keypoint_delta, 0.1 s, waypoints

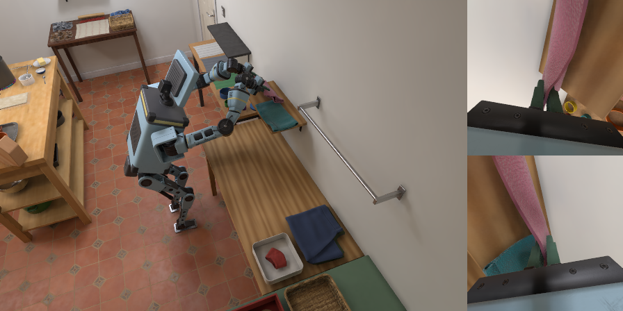R 165 1131 1614, 75 60 28, 56 -80 20, 8. L 103 1140 1791, 75 60 27, -57 80 -20, 7. Base. Camera 2349, -3 73 68, 100 4 0

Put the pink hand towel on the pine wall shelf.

R498501499487513495485523494 L498499500486515494485525493 B500500500
